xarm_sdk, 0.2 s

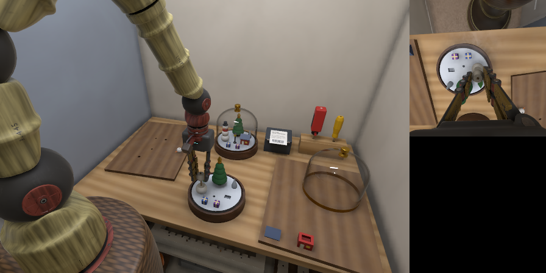R 404 -187 127, 0 0 -100, 8 100 0, 29. Base. Camera -164 -379 668, 81 24 -54, 27 -96 -3
arm.set_servo_cartesian([404.4, -186.6, 126.6, -180.0, -0.2, 175.5])
arm.set_gripper_position(190)
base.move(0.0, 0.0, 0.0)

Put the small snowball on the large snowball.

arm.set_servo_cartesian([403.8, -186.1, 103.1, -180.1, -0.4, 175.6])
arm.set_gripper_position(130)
